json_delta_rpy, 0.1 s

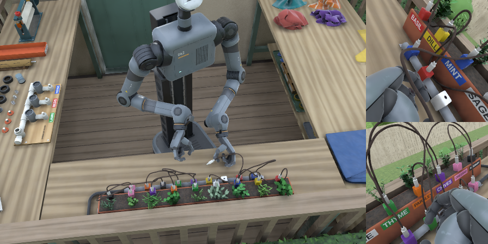R 473 -238 113, 74 18 -65, 20 -98 -4, 13, tips 17 26 108, 26 67 109, 6 44 75, -13 40 66. L 558 -95 48, 43 -79 -42, -74 -58 33, 14, tips 17 -25 107, 26 -68 109, 6 -44 75, -13 -40 66. Base. Camera 1157 -604 1412, -54 28 -80, 49 87 -3

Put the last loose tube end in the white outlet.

{"right": {"position": {"x": 0.7, "y": 4.8, "z": -0.1}, "rotation": {"roll": -1.7, "pitch": 1.1, "yaw": 3.4}}, "left": {"position": {"x": 0.4, "y": -1.3, "z": -1.0}, "rotation": {"roll": -1.0, "pitch": 0.3, "yaw": -1.3}}}
